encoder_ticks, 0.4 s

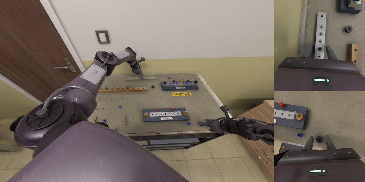R joints 88 55 -109 99 -39 1 -101, 549 -169 55, 30 40 -86, 80 -60 0, 41. L joints 84 35 -120 28 -42 48 -126, 689 401 54, 30 -39 -87, -79 -61 0, 49. Torso joints 797. Base. Head 36 50. Camera 120 46 624, 52 38 -77, 59 -81 0
3047,2673,804,3178,1600,2056,902,41,3009,2449,680,2369,1575,2593,613,49,797,0,0,2048,2458,2614

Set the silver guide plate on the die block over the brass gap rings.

3047,2672,804,3178,1600,2056,902,41,3013,2462,689,2389,1569,2579,608,49,797,0,0,2048,2457,2614
